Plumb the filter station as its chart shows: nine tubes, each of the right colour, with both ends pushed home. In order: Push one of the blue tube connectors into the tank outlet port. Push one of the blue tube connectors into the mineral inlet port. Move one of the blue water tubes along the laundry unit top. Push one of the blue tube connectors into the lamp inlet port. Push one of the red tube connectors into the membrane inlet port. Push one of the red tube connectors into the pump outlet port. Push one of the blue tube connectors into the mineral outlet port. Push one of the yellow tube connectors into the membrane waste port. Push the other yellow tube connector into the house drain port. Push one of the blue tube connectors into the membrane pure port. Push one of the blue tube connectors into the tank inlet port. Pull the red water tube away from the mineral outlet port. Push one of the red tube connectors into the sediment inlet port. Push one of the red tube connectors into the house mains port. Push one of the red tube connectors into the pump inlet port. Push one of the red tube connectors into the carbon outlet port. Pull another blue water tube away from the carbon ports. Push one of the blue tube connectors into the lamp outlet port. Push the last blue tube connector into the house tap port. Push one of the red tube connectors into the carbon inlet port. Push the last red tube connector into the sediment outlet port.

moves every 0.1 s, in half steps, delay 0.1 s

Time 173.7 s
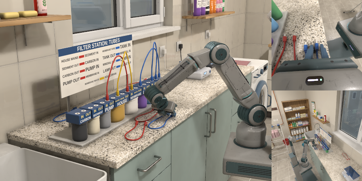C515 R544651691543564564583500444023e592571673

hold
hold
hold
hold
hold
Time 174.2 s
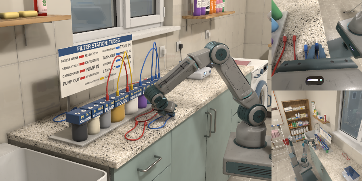C515 R544651691543564564583500444012e592571673

R501464502
R501428502497502502500
R499402503484508511500
R497392504472514520500
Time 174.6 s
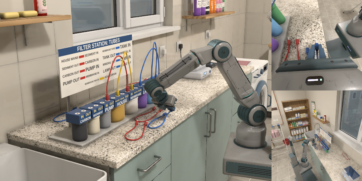C515 R544642691543566562583500443012e595569674

R498388505465520527500
R499390507461524533500
R498400508458528540500
R502412508457530542500
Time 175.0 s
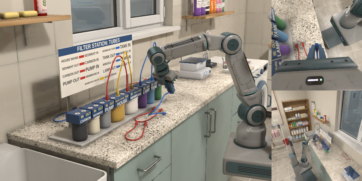C515 R543619692533587536573500432012e609561682

R511436503459530546500
R522458495462530547500
R534476488466530549500
R541486479467532553500
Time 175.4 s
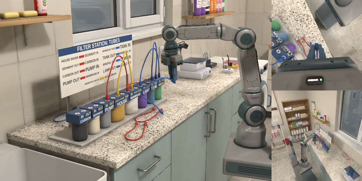C515 R546606691506600504556500417012e627556687

R549490473470532553500
R550492467475534553500
R539494460479536553500e652528509
R518494458485538554500
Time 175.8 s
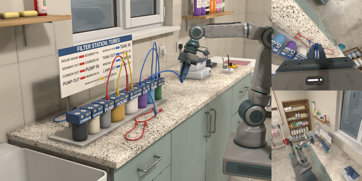C515 R556605685466593487534500406012e659556689

R476496481488538552500
R437498510492542548500
R412500531496544534500
R402498538500546521500
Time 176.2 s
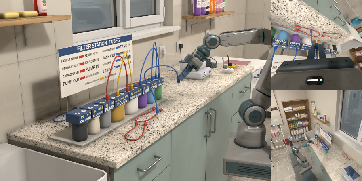C515 R549604684433574497504499400012e677561687

R396498544500544509500
R397500549502542503500
R400504551503540501500
R405508551501538502500
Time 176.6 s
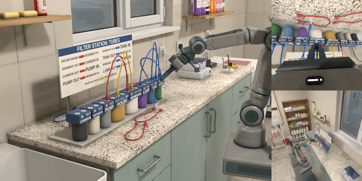C515 R529604693431570519473499404012e659556679

R407512552500534500500
R414516551500530500500
R421518547501522502500
R431518541501512502500
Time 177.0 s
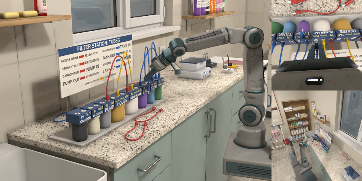C515 R510607703438571534451499413012e636555686

R443514534
R457512529
R475506516
hold
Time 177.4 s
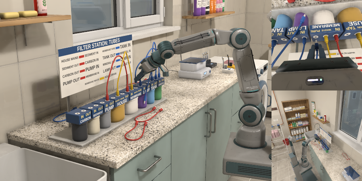C515 R499610709439570536448499415012e622557693

hold
hold
hold
hold
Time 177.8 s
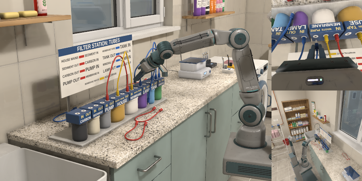C515 R499610710439570536448499414012e621557694

hold
hold
hold
hold
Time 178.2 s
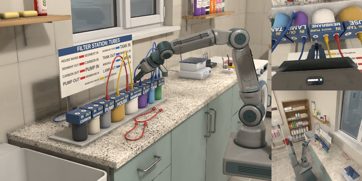C515 R499610710439570536448499414012e621557694

R503508501505502504500
R506516499508502510500
R505516497505500509500
R503514501
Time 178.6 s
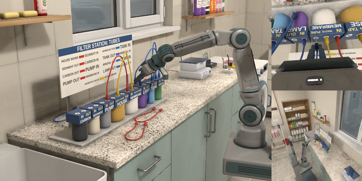C515 R499612709436566539448500415012e622557693

R501514502
R500518500
R502520499
R500524500
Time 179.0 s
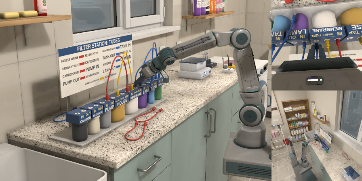C515 R499615710435566539448499415012e623557693

R500526500
R500526500
R498522501
hold
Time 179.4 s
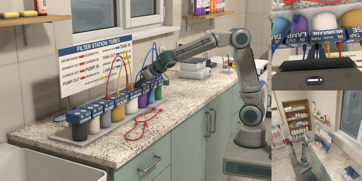C515 R500617710435564540448499415012e622557693

R498506501
R500498500
R500496500
hold
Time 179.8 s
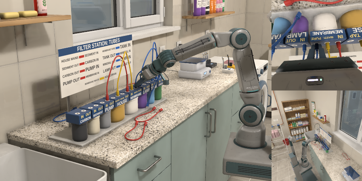C515 R500617710436566539448499415012e622557693

hold
hold
hold
hold
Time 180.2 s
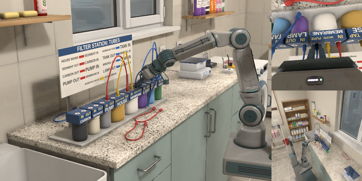C515 R500617710436566539448499415012e622557693

R500496500501500502517
hold
hold
R519498489
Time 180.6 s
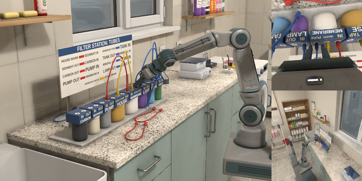C515 R500617709436566539448499415029e622557693

R551494472
R578494459
R588502457500500500540
R589518471498500497540
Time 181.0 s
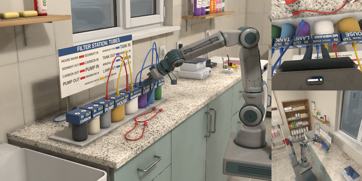C515 R509616704435566539448499415029e631555688

R591536486497500495540
R579550502495500491540
R561556514496500489539
R534554520497500490500
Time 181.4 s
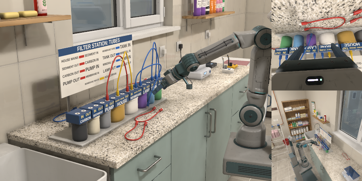C515 R527622701437568538448499415100e647555681

R512544521497500495500
R502528515498502497500
R499512507
R500502500499500498500
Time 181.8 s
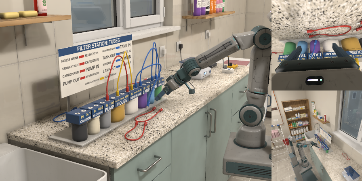C515 R531632705441572537447500415110e647555682

hold
hold
R498504501498500501460
R490526510490500506460
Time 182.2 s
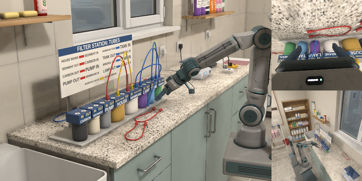C515 R531632705441572536448500415110e646555682

R479550521481498511460
R468560529476498514460
R460552531477500513465
R457534533483500510500
